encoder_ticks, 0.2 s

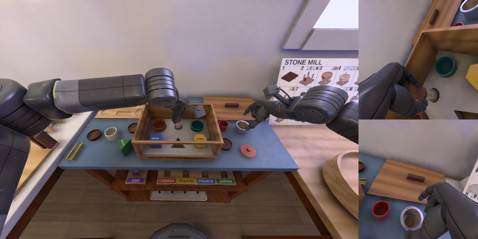R joints 98 72 -77 117 66 -64 71, 548 -285 72, 9 33 -94, 96 -27 0, 48, tips 15 4 124, 15 90 126, 6 43 74, -10 40 66, -21 39 59. L joints 113 24 -90 105 65 -75 51, 547 3 86, 9 15 -99, -86 52 0, 14, tips 16 -27 124, 15 -67 125, 6 -45 63, -10 -42 56, -22 -42 51. Torso joints 138. Base. Head 0 32. Camera 202 -2 431, 70 0 -72, 0 -100 0
3158,2870,1171,3377,2801,1322,2856,48,15,4,124,15,90,126,6,43,74,-10,40,66,-21,39,59,3336,2321,1020,3245,2784,1198,2632,14,16,-27,124,15,-67,125,6,-45,63,-10,-42,56,-22,-42,51,138,0,0,2048,2047,2414

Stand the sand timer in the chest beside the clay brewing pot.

3158,2870,1171,3377,2801,1322,2856,48,15,4,124,15,90,126,6,44,74,-10,40,66,-21,39,59,3329,2322,1016,3248,2775,1201,2637,0,17,-41,121,17,-54,121,6,-45,63,-11,-41,57,-21,-41,52,138,0,0,2048,2046,2413
